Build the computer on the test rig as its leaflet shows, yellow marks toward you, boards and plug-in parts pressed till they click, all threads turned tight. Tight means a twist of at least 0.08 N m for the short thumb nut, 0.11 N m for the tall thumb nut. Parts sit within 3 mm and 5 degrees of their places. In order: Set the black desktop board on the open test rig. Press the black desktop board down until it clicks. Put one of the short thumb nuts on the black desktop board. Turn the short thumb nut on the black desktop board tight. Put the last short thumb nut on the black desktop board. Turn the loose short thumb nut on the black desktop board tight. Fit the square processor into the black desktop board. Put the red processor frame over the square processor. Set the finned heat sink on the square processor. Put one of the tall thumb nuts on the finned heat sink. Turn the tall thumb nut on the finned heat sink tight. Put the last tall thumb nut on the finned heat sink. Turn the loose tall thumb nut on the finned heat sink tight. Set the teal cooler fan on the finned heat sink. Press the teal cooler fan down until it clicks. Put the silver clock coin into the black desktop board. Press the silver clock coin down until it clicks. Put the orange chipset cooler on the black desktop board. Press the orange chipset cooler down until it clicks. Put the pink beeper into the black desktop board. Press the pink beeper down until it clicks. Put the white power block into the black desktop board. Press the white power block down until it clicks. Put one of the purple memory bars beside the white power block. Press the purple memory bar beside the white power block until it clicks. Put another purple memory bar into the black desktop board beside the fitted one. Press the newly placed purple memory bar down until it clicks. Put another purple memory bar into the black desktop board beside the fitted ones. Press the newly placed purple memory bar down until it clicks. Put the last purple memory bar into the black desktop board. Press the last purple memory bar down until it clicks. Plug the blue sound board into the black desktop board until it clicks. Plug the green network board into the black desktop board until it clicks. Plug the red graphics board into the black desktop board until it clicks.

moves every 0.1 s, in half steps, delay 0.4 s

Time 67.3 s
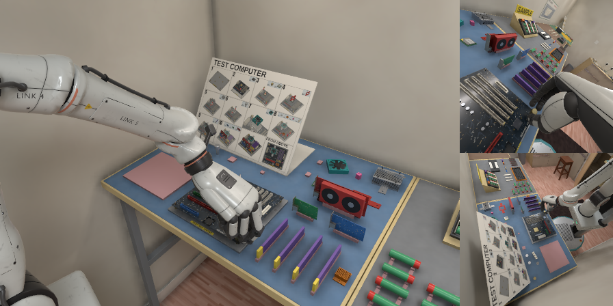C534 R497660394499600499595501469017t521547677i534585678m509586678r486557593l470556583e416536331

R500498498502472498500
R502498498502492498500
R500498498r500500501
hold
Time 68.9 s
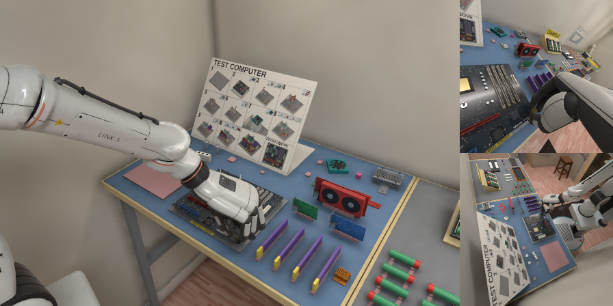C534 R497660394500600501599500483010t521549676i534579678m509581678r486557594l469555585e412536325

R502502498499604504500m500493497r500500496
R502502498499602504500r500501496l500501497
R502502498500604502500r499501496l500501497
R503502497500604502500
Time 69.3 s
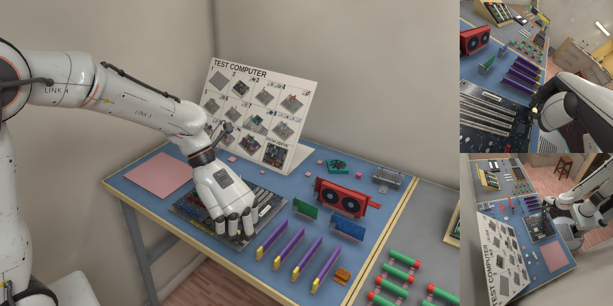C534 R497660394501600501551500414007t521551676i534579677m508580677r486557588l470557579e427541347

R503502497502604502500t502518494r499501496l500501497
R503502497502604502500
R501502494503604503500
R501502496504604501500r500502499l500501499
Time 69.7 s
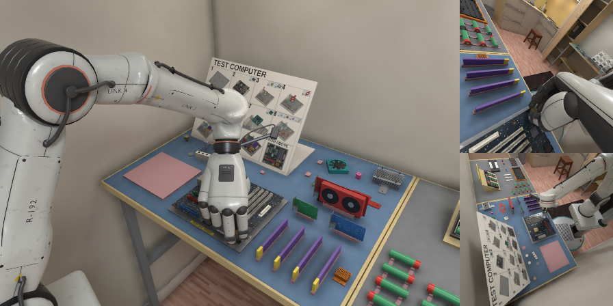C534 R497660395501600499475500403007t521551676i534579677m509580677r486558583l470558575e440549358

R501502496504602501500
R501502496504574501500
R501502496504530501500r500502499
hold
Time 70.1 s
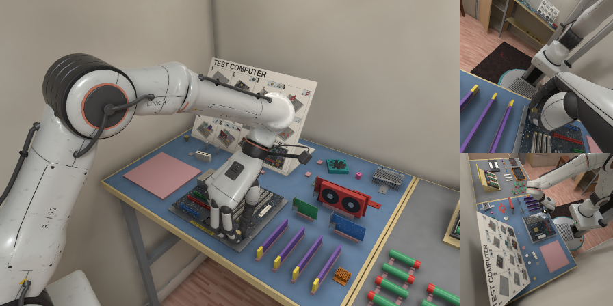C534 R497660395501600499414500449006t521552676i534579677m509580677r486559580l469559573e451554356

R500502498502500500500
hold
Rt502516495i498493498
R500502498502498500500t501507498i499497499m500497499
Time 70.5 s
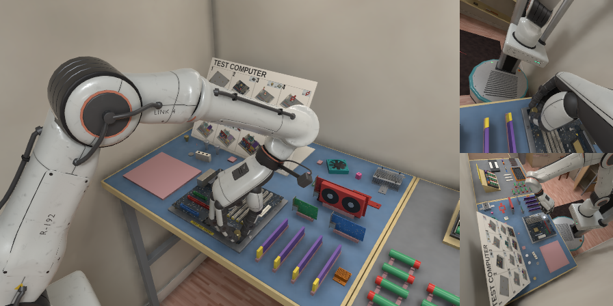C534 R497660395500600499402500480006t521552676i534579677m509580677r486561579l469560572e453553352

R500502498502496500500t500499500i500500499m500501500
R500502498502488498500t500499500i500501500
R500500498502476498500t500498500i500502500m500502500
R500498498502448500500t500498500i500502500m500502500
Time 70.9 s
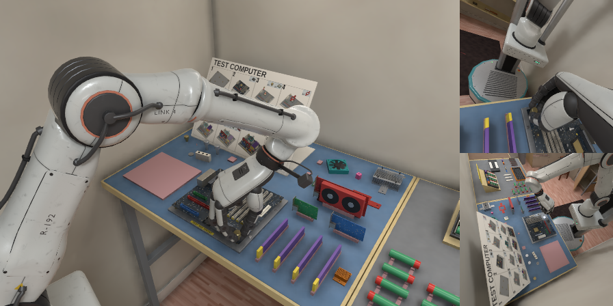C534 R497660395499600499402499480007t521552676i534580678m509580677r486561579l469560572e453553353

R498496498500418500500t500498500i500502500m500502500
R498496500498402498500m500502500
R498496502498394498500
R498498502498394500500i500501500r500499502l500499502
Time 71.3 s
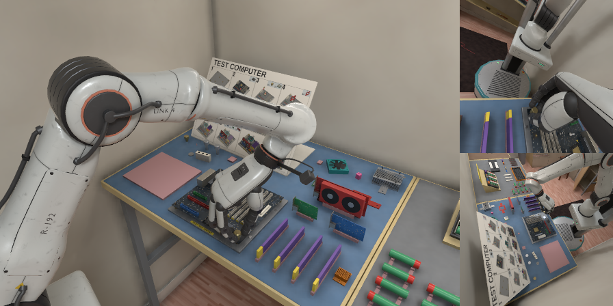C534 R498660394499600501409500460012t521549676i534582677m509583678r486561579l469560572e452554355

R498498500498394500500r500495505l501497507
R498498500498396498500i500502500r500499507l500498505
R498496500498394498500m500501500r500499505l501498507
R498496500498394498500r500500503l501498504
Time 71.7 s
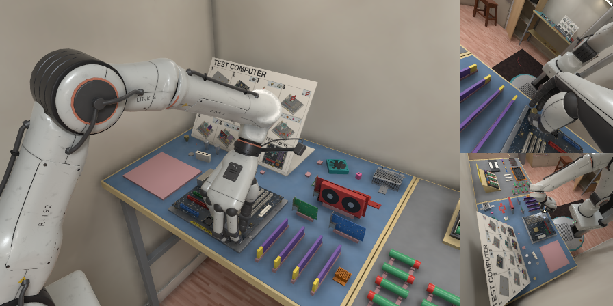C534 R497660395499600501453501412015t521548676i534583678m509585678r486561579l469560572e446552358

R498498500500396498500r500500503l501498504
R498498500500396498500r500500503l501500502
R498496498500396498500r500500503
R497498497500396498500r500500503
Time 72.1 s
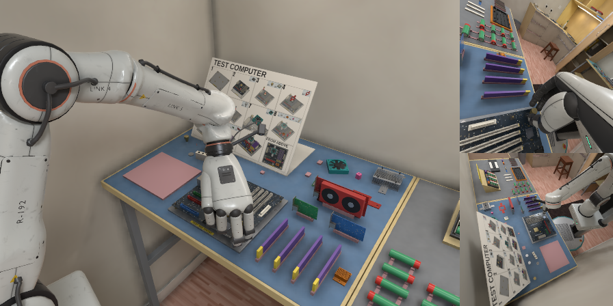C534 R497660394499600500540500409016t521548676i534585678m509586678r486558587l469556581e429542350

R497500495502398498500r500499502
R497500495502410498500t501500500
R497498497502426498500
R498498498502438498500
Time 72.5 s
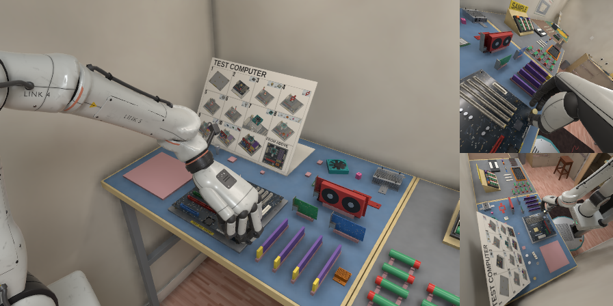C534 R497660394499600499593501464017t521547677i534585678m509586678r486558591l470556583e417537333

R500498498502462498500r500500501l500500501
hold
hold
Rr500500501
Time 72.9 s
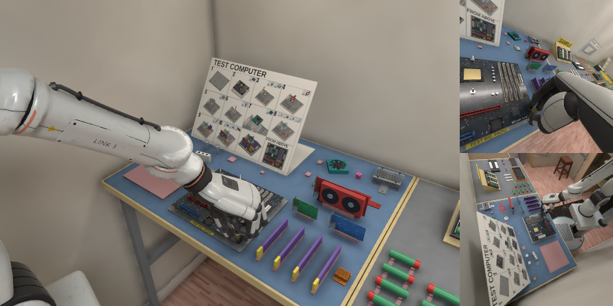C534 R497661394499600499598501517017t522547677i534585678m509586678r486557592l470556583e410536323

Rt500503500i500499500m500498500l500500501
Rt500505500i500496500m500495500
R498500498500504500500
R500500498500510500500t500499500i500496500m500495500
R500500500500520500500i500496500m500495500
